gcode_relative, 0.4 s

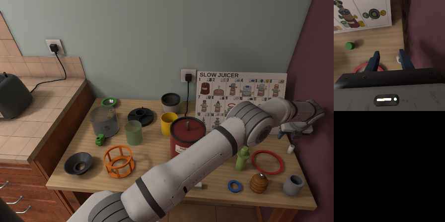R 790 -292 75, 31 14 -94, 40 -92 0, 47. Base. Camera -56 -226 816, 64 43 -64, 53 -85 -4

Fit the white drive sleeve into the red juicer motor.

G91 G1 X-2.6 Y-11.5 Z6.3 A-0.1 B-0.4 C-27.3 S32.3
